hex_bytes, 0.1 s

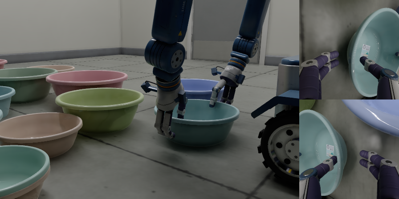R 234 257 986, -44 87 -23, 55 47 69, 50, tips 0 -35 145, 12 33 146, -12 33 146. L 70 255 779, 15 86 48, 55 -48 69, 49, tips 0 34 145, 12 -32 146, -12 -32 146. Camera 330, 0 23 97, 100 0 0

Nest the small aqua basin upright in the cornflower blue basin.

80080080080080080099F8008008008008008008008008008017F48047FC83F7F99A5800800800800800800800800800
